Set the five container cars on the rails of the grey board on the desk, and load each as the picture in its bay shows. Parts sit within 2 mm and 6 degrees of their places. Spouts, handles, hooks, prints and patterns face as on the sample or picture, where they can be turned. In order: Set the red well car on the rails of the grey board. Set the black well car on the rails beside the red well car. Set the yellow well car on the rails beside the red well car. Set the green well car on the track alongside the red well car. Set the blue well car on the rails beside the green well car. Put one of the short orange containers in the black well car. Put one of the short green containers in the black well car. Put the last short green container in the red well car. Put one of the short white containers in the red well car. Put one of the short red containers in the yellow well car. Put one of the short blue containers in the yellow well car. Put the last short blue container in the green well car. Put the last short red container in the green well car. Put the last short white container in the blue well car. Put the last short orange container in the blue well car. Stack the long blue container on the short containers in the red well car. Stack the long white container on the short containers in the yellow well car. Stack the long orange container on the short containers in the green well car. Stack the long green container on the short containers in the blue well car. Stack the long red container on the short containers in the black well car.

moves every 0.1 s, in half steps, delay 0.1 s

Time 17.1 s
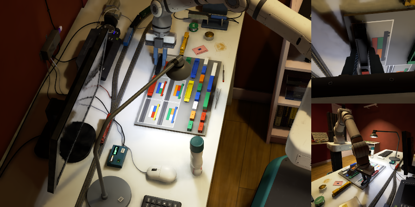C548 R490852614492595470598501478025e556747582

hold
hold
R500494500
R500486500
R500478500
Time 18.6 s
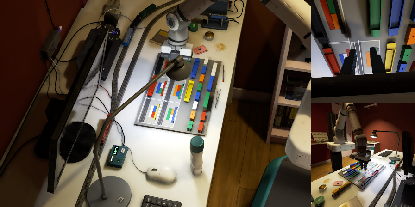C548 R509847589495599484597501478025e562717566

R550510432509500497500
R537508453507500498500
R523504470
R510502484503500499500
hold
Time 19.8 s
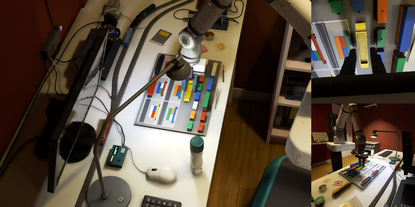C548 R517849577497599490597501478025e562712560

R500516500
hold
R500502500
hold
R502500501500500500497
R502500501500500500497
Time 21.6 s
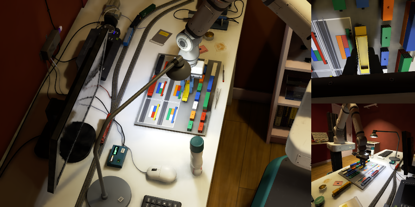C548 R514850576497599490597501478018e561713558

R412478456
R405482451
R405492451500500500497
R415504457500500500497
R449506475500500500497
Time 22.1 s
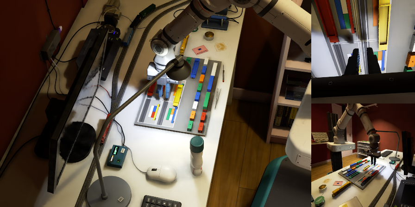C548 R491845564497600490597501478014e553718549

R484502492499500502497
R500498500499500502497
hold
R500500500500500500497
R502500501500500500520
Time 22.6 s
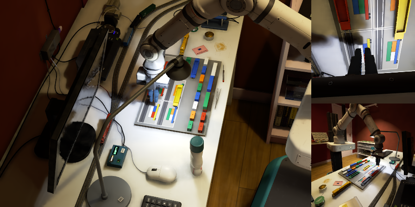C548 R485846561497599490597501478006e550722547

R509498505
R521498511
R545500524
R567504533500498500500
R578508539
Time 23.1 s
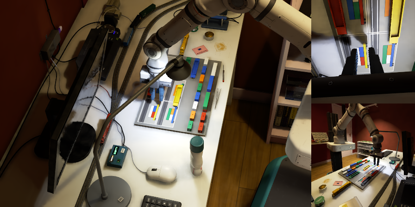C548 R489846563497599490597501478025e552719549

R576510538
R557510530
R538508519498498499500
R518504508
R508502503500500500500
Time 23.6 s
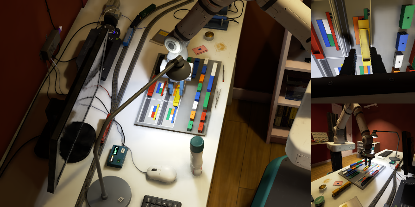C548 R506848572497599490598501479026e558714555

hold
R500500500
hold
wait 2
R500508500
R500516500
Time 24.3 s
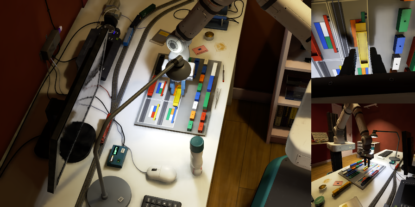C548 R506848572497599490598501479026e558714555

R500518500
R500516500
hold
hold
hold
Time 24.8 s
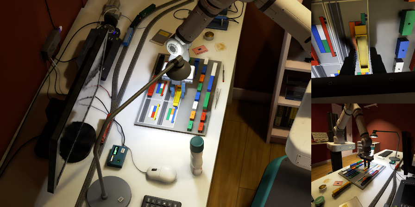C548 R506852572497599490598501479026e556717556

R500500500500500500497
R500500500500500500497
hold
R502498501500500500497
hold
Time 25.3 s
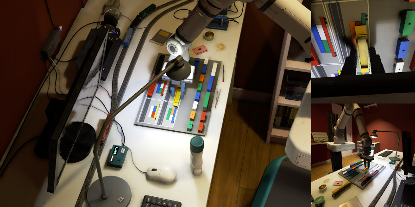C548 R506852572497599490598501479020e556717556

R500500500500500500497
hold
R500500500500500500497
R498496499500500500497
R496490499500500500497
R485480493500500500497
R468470483500500500497
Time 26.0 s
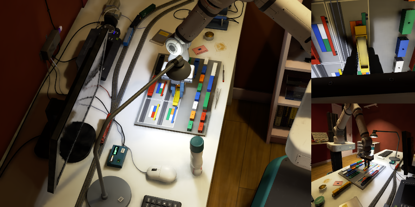C548 R506851572497599490598500479018e557717556

R446468471500500500497
R427474461500502500497
R414488454500502500497
R410502453500502500497
R419514458500500500497
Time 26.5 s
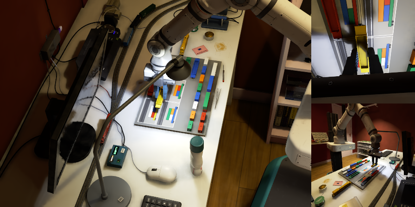C548 R486845562497599490598500478018e551721548

R435522468499500502497
R457522477499500502497
R479518489499500502497
R491510495499500502497
R498506499500500500497
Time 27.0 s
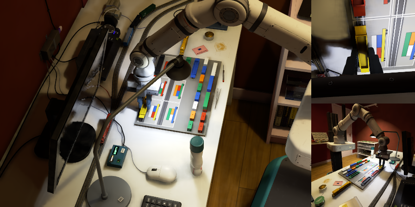C548 R476850557497599490598501478018e545729545

R500500500500500500497
R500498500500500500497
R500498500500500500497
R500500500500500500497
R500500500500500500497
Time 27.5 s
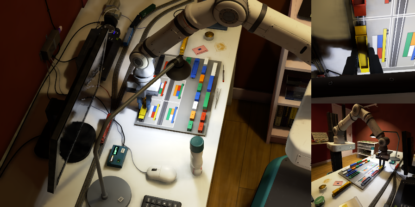C548 R476850557497599490598501478018e545730545

R502498501500500500497
R502498501500500500497
R500502500500500500497
R500506500500500500497
R502508501
R502506501
hold
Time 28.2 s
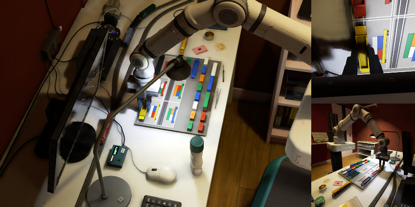C548 R476852557497599490598500478018e544730545

R503500499
R503500499
hold
R500502500500500500510
R500502500500500500506
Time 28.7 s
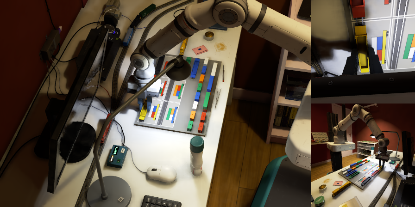C548 R476852557497599490598501478018e545730545

hold
hold
R500496500
R500488500
R502480501
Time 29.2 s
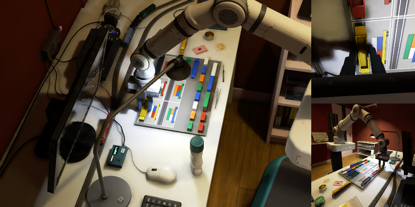C548 R476851557497599490598501478024e545730545

R503474503
R510474514
R524480529503500499500
R538486551
R554494571504500499500
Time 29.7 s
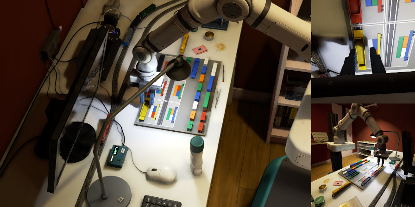C548 R480846561497600491598501478024e547726546

R562498584504500499500
R567498590505500497500
R568500593505500497500
R568502593507500498500
R571504591
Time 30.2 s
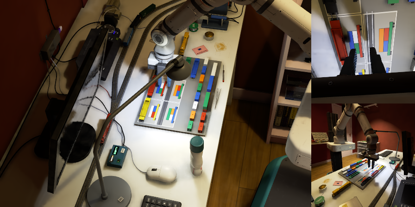C548 R496846583498600495598501478024e555720557

R569506591504500499500
R566508586505500497500
R559508577507500498500
R545506561
R530506542
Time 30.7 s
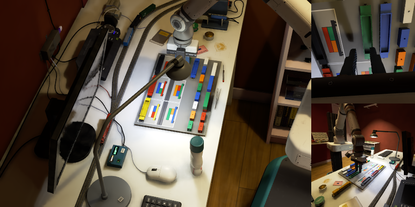C548 R514848606499600499598501478024e564718571

R516504522
hold
hold
hold
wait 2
R500508500
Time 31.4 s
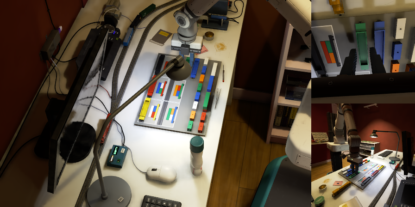C548 R516848609499600500598501478024e565719573

R500518500
R500520500
R500514500
hold
R500502500
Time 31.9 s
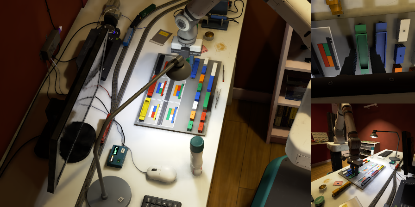C548 R516852609499600500598501478024e564721574

R500500500500500500497
hold
R502500501500500500497
R502500501500500500497
R500500500500500500497
hold
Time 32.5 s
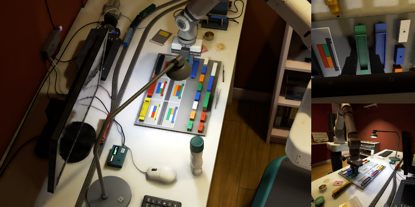C548 R516852609499600500598501478019e564721574

R500498500500500500497
hold
R500498500502500501497
R499494497502500501497
R496486492500500500497
R489478482500500500497
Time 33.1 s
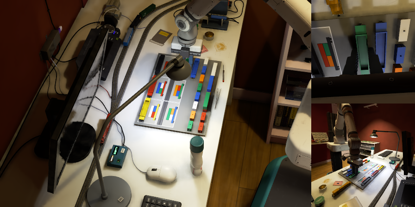C548 R516851609499600500598501478018e564721573

R482476466500500500497
R469478447500500500497
R460482436500500500497
R457494428500500500497
R455506426500500500497
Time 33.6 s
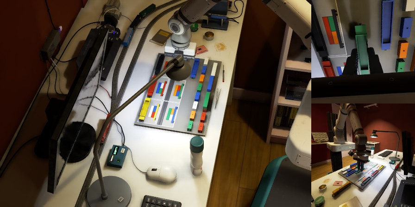C548 R508846597499600500598501478018e562717566

R460514432498500499497
R465518442498500499497
R476516458500500500497
R484512473500500500497
R491506489500500500497
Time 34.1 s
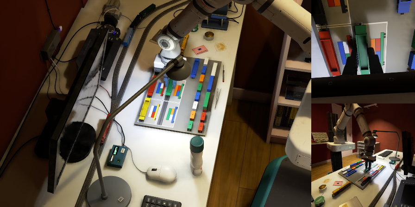C548 R500850582500600500598500478018e555720558

R497502497499500502497
R500500500499500502497
R502498501500500500497
R502498501500500500497
R501498498500500500497
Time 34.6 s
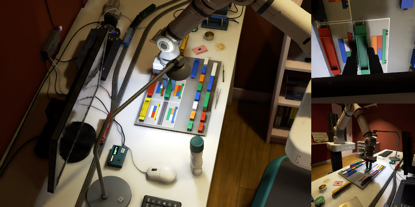C548 R499851582499600500598501478018e554720557

R500500500500500500497
R500500500500500500497
R500500500500500500497
R500502500500500500497
R500508500500500500497
R500508500500500500497
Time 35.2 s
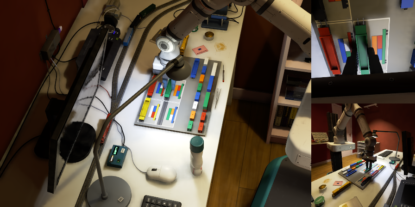C548 R499851582499600500598501478018e554721557

R500506500
R502502501
R504502499
hold
R500500500500500500510
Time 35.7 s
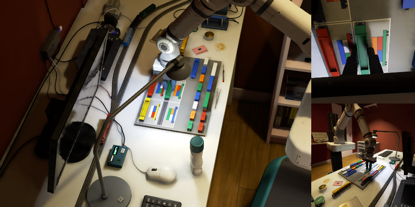C548 R499852582499600500597501478018e554721557

R500500500501500498507
hold
R500500500500500500500
hold
R500492500
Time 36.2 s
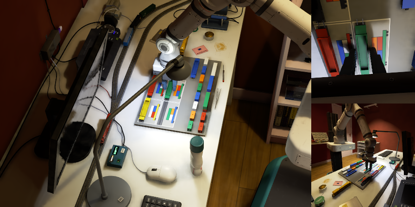C548 R499852582499600500597501478025e554722557

R500486500
R502476501
R505472504
R516474516496500501500
R530480531493500502500
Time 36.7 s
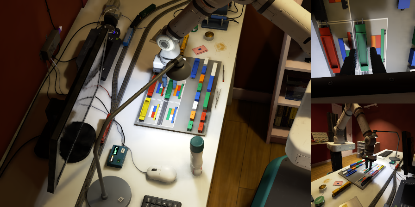C548 R500847582499600500598501478025e556718557

R547492549489500503500
R558498560486500504500
R564504568484500503500
R566506568484500503500
R561508563484500503500
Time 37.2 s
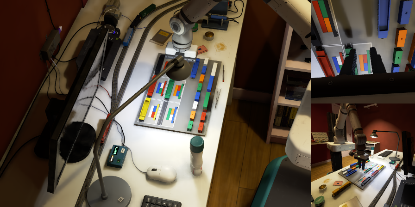C548 R513846596497599488597501478025e565716571

R554508554486500504500
R538506538
R524504523496500501500
R511502510
hold
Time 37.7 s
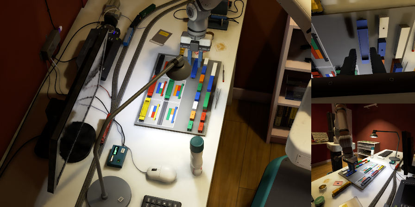C548 R524848607494598480597501477025e571718579

hold
hold
hold
R500508500
R500518500
R500522500
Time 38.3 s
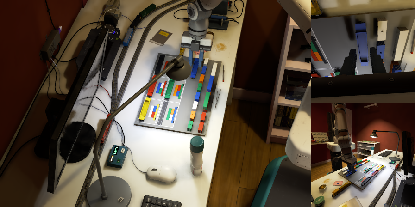C548 R524850607495598480597501478025e570719580

R499518502
hold
hold
hold
R501500498500500500497
R500500500500500500497
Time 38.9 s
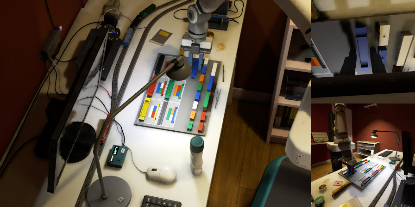C548 R524852607494598480597501477025e569721580

hold
R500500500500500500497
hold
R501500498500500500497
hold
